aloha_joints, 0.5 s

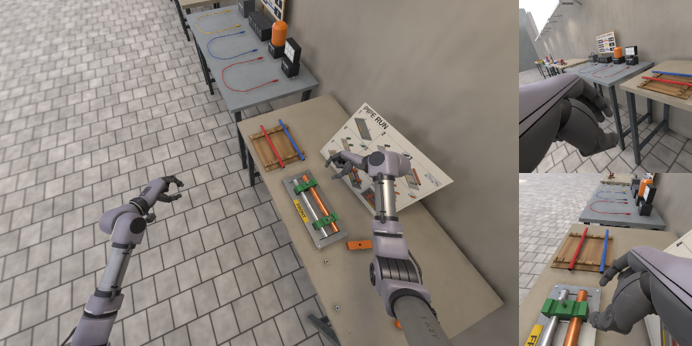R joints 27 19 78 50 -77 -2, 591 -293 153, -16 48 -86, 98 18 -9, 26, tips 15 18 124, 23 74 126, 5 43 74, -11 40 66, -27 38 59. L joints -6 29 107 52 -41 4, 506 310 152, 27 -47 -84, -95 0 -31, 25, tips 15 -27 124, 22 -67 126, 5 -67 125, -11 -40 66, -27 -37 59. Torso joints 608. Base. Head 0 63. Camera 223 0 853, 45 0 -89, 0 -100 0
[-0.113, 0.507, 1.875, 0.913, -0.716, 0.078, 0.26, 0.015, -0.027, 0.124, 0.022, -0.067, 0.126, 0.005, -0.067, 0.125, -0.011, -0.040, 0.066, -0.027, -0.037, 0.059, 0.464, 0.326, 1.354, 0.864, -1.348, -0.043, 0.27, 0.015, 0.018, 0.124, 0.023, 0.074, 0.126, 0.005, 0.043, 0.074, -0.011, 0.040, 0.066, -0.027, 0.038, 0.059, 0.608, 0.000, 0.000, 0.000, -0.001, 1.099]

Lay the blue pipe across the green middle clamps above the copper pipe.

[-0.110, 0.508, 1.873, 0.915, -0.718, 0.077, 0.26, 0.015, -0.027, 0.124, 0.022, -0.066, 0.125, 0.005, -0.067, 0.125, -0.011, -0.040, 0.066, -0.027, -0.037, 0.059, 0.468, 0.324, 1.350, 0.863, -1.348, -0.044, 0.27, 0.015, 0.017, 0.124, 0.023, 0.075, 0.126, 0.005, 0.043, 0.074, -0.011, 0.040, 0.066, -0.027, 0.038, 0.059, 0.608, 0.044, 0.068, -0.197, -0.001, 1.099]
